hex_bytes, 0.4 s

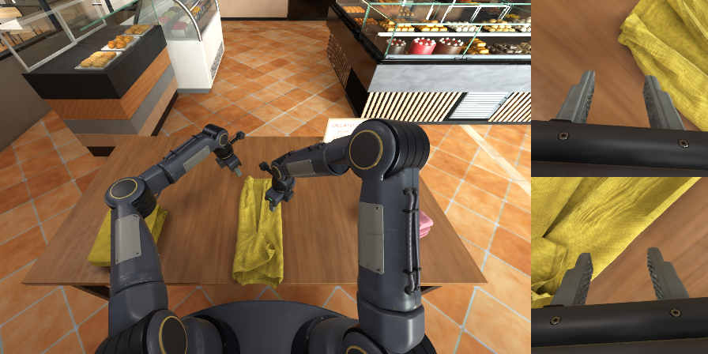R 45 674 458, -7 99 11, 65 -4 76, 53. L -129 668 626, 18 96 21, 62 6 -79, 47. Base. Head 0 49. Camera 1591, 0 75 66, 100 0 0

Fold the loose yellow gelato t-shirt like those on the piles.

9B8A988597FB8A650B8C189583987E7C67D2A878EA800800800800800
